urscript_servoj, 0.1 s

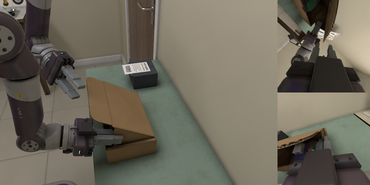R joints -28 49 83 59 27 -82 10, 449 -99 104, 95 -1 -30, -3 -100 -7, 7. L joints 1 34 62 104 -55 -81 101, 355 12 212, 49 -80 -34, 56 0 83, 30. Torso joints 849. Base. Camera 425 -486 596, 17 75 -64, 97 -23 -1
servoj([-0.4859, 0.8581, 1.4419, 1.0318, 0.4781, -1.4340, 0.1665]) # right
rq_move(237) # right
servoj([0.0097, 0.5880, 1.0805, 1.8193, -0.9564, -1.4195, 1.7697]) # left
rq_move(175) # left
set_torso([0.849])
set_base([0.000, 0.000, 0.0000])

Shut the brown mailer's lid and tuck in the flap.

servoj([-0.4855, 0.8593, 1.4408, 1.0306, 0.4777, -1.4321, 0.1671]) # right
rq_move(255) # right
servoj([0.0022, 0.5884, 1.0801, 1.8170, -0.9446, -1.4184, 1.7708]) # left
set_base([0.000, 0.000, 0.0001])
